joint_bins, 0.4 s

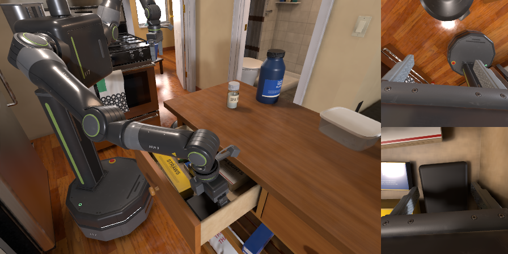R joints 56 30 35 30 -90 -56, 696 -407 27, 11 11 -99, 71 -71 0, 95. L joints -10 146 141 124 -41 38, 310 320 230, 0 0 -100, 0 -100 0, 110. Torso joints 629. Camera 722 -785 528, -17 81 -56, 98 19 -2

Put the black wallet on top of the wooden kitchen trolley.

127 127 126 128 131 127 219 128 128 128 128 128 128 255 128
